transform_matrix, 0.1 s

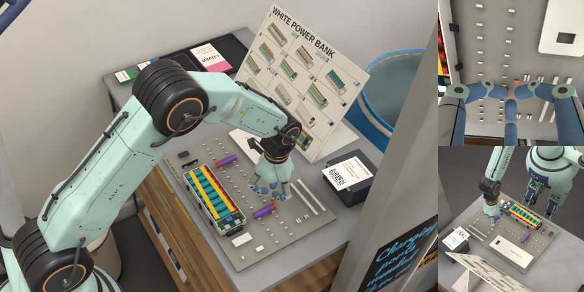R 514 54 53, 0 1 -100, 93 -36 0, 13, tips 0 -15 133, 12 7 132, -13 7 132. Base. Camera 40 -531 1062, 32 59 -74, 88 -48 0
matrix: 0.364 0.931 0.004 0.514 0.931 -0.364 0.007 0.054 0.008 0.001 -1.000 0.053; gripper: 0.013; thumb: 0.000 -0.015 0.133; index: 0.012 0.007 0.132; middle: -0.013 0.007 0.132
base: 0.000 0.000 0.000

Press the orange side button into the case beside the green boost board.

matrix: 0.475 0.880 0.012 0.524 0.880 -0.475 0.002 0.054 0.007 0.010 -1.000 0.035; thumb: 0.000 -0.015 0.132; index: 0.013 0.007 0.132
